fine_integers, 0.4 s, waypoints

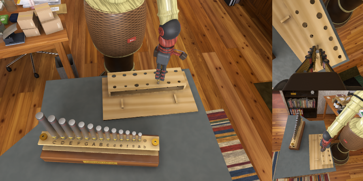R 547 -35 123, 0 0 -100, -62 79 0, 11. Camera 1012 -478 860, -49 32 -81, 52 85 2
54717,-3498,12315,10282,-29651,-40,1135

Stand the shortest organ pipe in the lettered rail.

55842,-4783,21778,10673,-29524,-7,13
